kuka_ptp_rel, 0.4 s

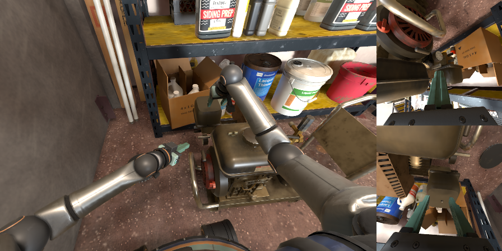R joints 45 23 -20 83 21 -93 23, 614 -296 589, 48 -10 -87, 17 99 -2, 50. L joints 45 15 -77 86 -158 30 -151, 495 -122 494, 51 -69 -51, 80 59 1, 0. Torso joints 19. Camera 116 -22 1039, 66 -19 -73, -28 -96 0

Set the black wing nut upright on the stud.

R: PTP_REL {A1 -13.11, A2 6.18, A3 5.83, A4 23.79, A5 4.23, A6 -11.56, A7 4.49}
L: PTP_REL {A1 -0.65, A2 10.65, A3 2.15, A4 14.05, A5 2.33, A6 3.95, A7 -0.32}
L: GRIP(0.3)
